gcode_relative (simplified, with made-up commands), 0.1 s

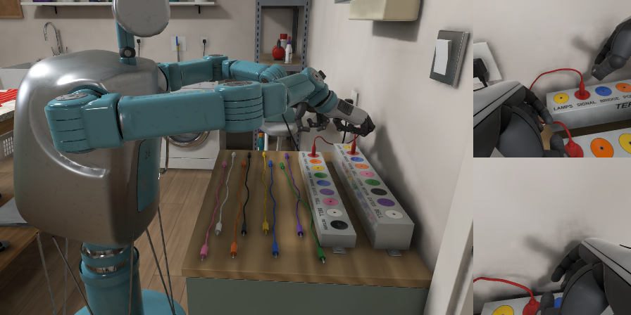R 712 130 129, 28 53 -80, 87 -49 -1, 9, tips 17 30 107, 17 65 108, 6 43 74. L 612 222 99, 13 -51 -85, -97 -25 0, 10, tips 17 -29 106, 17 -65 108, 6 -43 74. Base. Camera 445 -842 436, -7 93 -37, 100 7 0

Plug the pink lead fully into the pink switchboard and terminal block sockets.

T1 G91 G1 X0.2 Y-0.8 Z11.4 A0.0 B0.0 C0.0 S9.5
T2 G91 G1 X-0.5 Y-0.2 Z11.2 A0.0 B0.0 C0.0 S10.1
